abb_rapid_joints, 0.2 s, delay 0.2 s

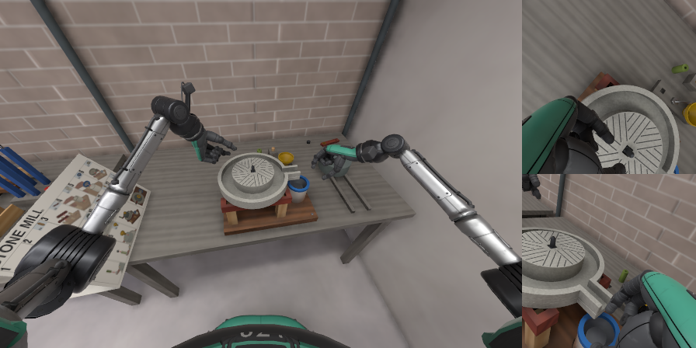R joints 33 45 -25 88 86 -60 -20, 544 -206 256, -3 40 -92, 81 55 21, 24, tips 15 20 124, 15 74 125, 6 44 74, -10 40 66, -21 39 59. L joints 43 26 -26 97 47 -94 119, 565 103 329, 22 -81 -54, -31 -58 75, 14, tips 15 -26 124, 15 -67 125, 6 -44 74, -10 -40 66, -21 -39 60. Torso joints 336. Base. Head 0 42. Camera 102 0 676, 71 0 -70, 0 -100 0
T_ROB_R: MoveAbsJ [33.1,45.0,-25.0,87.9,86.1,-60.0,-19.6], vmax, fine, tool0;
T_ROB_R: g_MoveTo 23.6;
T_ROB_R: Set_thumb [15.3,20.0,124.5];
T_ROB_R: Set_index [15.0,73.7,125.2];
T_ROB_R: Set_middle [5.9,43.7,73.9];
T_ROB_R: Set_ring [-9.7,40.5,66.2];
T_ROB_R: Set_little [-21.0,39.2,59.5];
T_ROB_L: MoveAbsJ [43.5,25.5,-26.0,97.1,46.7,-94.3,119.0], vmax, fine, tool0;
T_ROB_L: g_MoveTo 14.3;
T_ROB_L: Set_thumb [14.8,-26.0,124.3];
T_ROB_L: Set_index [15.5,-67.0,124.9];
T_ROB_L: Set_middle [6.2,-43.6,74.0];
T_ROB_L: Set_ring [-9.8,-40.3,65.8];
T_ROB_L: Set_little [-21.3,-38.9,59.6];
Set_torso [335.9];
Set_base [0.0,0.0,0.0];
Set_head [0.0,42.1];

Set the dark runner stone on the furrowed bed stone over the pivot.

T_ROB_R: MoveAbsJ [33.3,43.4,-24.3,81.9,91.6,-64.0,-45.2], vmax, fine, tool0;
T_ROB_R: Set_thumb [15.5,20.1,124.4];
T_ROB_R: Set_index [14.7,73.7,125.2];
T_ROB_R: Set_middle [5.8,43.8,73.9];
T_ROB_R: Set_ring [-9.7,40.5,65.5];
T_ROB_R: Set_little [-20.7,39.2,59.6];
T_ROB_L: Set_thumb [14.7,-25.9,124.3];
T_ROB_L: Set_index [15.3,-67.4,124.9];
T_ROB_L: Set_middle [6.1,-43.5,74.0];
T_ROB_L: Set_ring [-10.7,-40.0,65.9];
T_ROB_L: Set_little [-20.6,-38.9,59.6];
Set_base [0.0,0.1,0.0];
Set_head [0.1,42.1];
